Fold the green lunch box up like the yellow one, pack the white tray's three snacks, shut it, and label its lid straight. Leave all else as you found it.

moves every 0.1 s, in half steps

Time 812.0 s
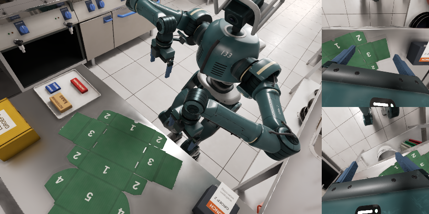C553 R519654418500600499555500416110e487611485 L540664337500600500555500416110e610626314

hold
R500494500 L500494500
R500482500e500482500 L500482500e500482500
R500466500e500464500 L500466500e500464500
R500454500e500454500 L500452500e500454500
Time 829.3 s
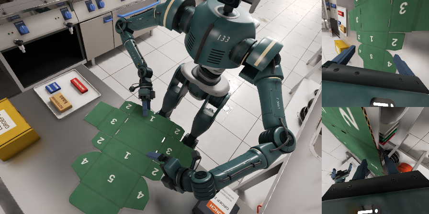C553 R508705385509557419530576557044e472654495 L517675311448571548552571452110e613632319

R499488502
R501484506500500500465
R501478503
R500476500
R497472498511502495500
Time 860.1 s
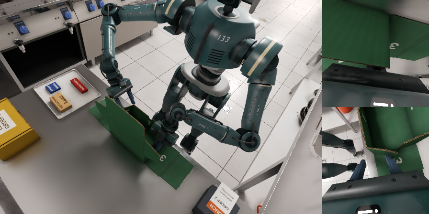C553 R486693387538585463432499426058e458630482 L517697334462582457575500434002e609665337

R538498451504500515483
R539498461507500515500
R536498472508500513468
R532500481508500510500
R530500489505500506471
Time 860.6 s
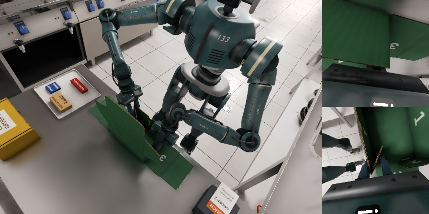C553 R495693379528591469432495426024e458629467 L517697334462582457575500434002e609665337

R531498494503500502500
R529496496502500501500
R519496496
hold
hold
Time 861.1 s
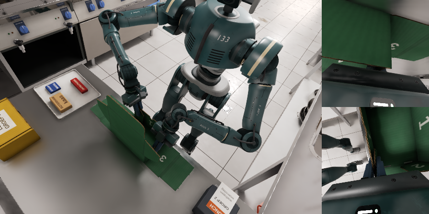C553 R500693378526592470432495427009e458629464 L517697334461582458574501433002e610665337

R503498495499498497513
R493500495
R477504501499500497523
R471504507498500496500
R470502508496500495522 L500506500
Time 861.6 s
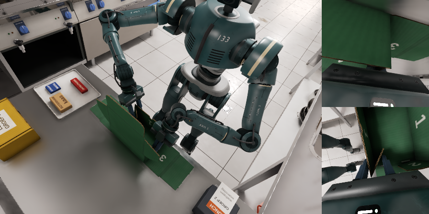C553 R496693379528591468432495427041e458630466 L517697334461582458574501433002e609665337

R472502512495500494500
R470502518494500491511e498496538
R464502528492500487500
R455502537489496488494
R453496533482480498500
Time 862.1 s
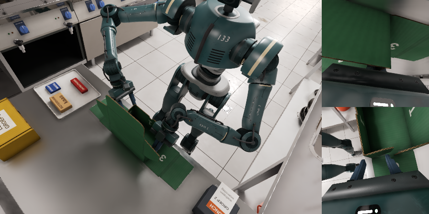C553 R486693386537585462434496425052e458630478 L517697334461582458574501433002e609665337

R454488524477464509489
R453484519474456514500
R453484519473452515494
R454484517470452516500
R457486517473456515500
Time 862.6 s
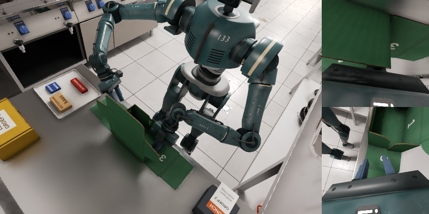C553 R474689391544580458471468410039e459630486 L517697334461582458574501433002e609665337

R473492511484472509500
hold
hold
hold
hold
hold
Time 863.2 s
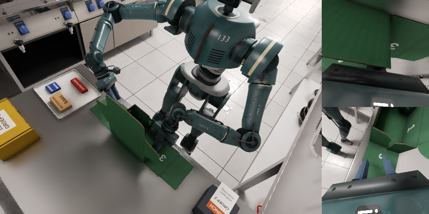C553 R472688392545579458479464409039e459630487 L517697334461582458574501433002e609665337

R482498502483480510490 L519506484
R463496504466458521479 L534506468
R452496506461450524500 L544506460
R455496505460450523483e500502500 L540506462500500500500
R456496504460450523500e501506498 L527506475502500504500
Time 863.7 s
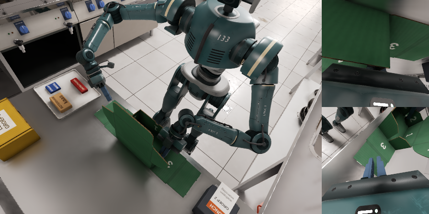C553 R462687393548574453520438424009e460631489 L525697327461582458575501433002e618663335

R455498505461450524490e502512494 L512506489507500507500e532492493
R461512507465456522500 L505506496509500511500
R467528506471464517500 L505506496508500510500
R475554507482478512500 L504506498505500506500
R484572506493490507500
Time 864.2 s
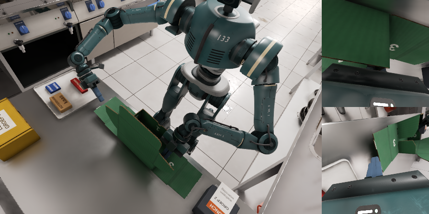C553 R453694395553570451550428452000e461636485 L526697326455582463574511434002e623662334

R505554493498496503500
R522522479
R529502472
R529496472498500499510 L503506499498500499500
R521472480493500493508 L502506501496500495500
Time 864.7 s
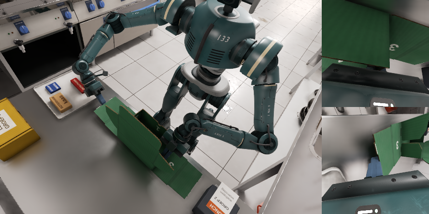C553 R459699390554569451551427454003e462640482 L526697326456582463574510434002e623662334

R512450489487500487522e499490509 L502506501493500493500
R510446490486500485500 L499506502490500490500
R512458489487500487531 L499506502490500490500
R512470489491500489500 L499506502493500493500
R511476488491500489531
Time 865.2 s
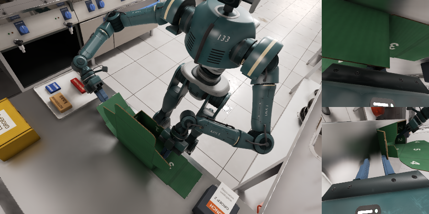C553 R462687387561556444542417462040e462639483 L525697326461582458574501433002e619662334

R515480486492500490500
R520482482492500490531
R523482477491500492500
R528482473493500493524
R535478466
